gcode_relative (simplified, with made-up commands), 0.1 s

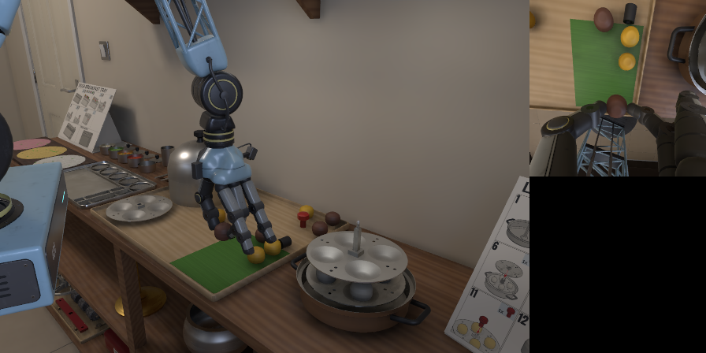R 462 165 942, 0 0 -100, 41 -91 0, 32, tips 0 -30 176, 30 107 171, 0 25 178, -30 106 171. Camera 260 -597 1328, 34 88 -34, 93 -37 -1

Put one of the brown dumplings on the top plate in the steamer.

G91 G1 X19.3 Y-8.4 Z9.4 A0.0 B0.0 C0.0 S16.8
M100 (ring) 0.0 -1.2 0.7
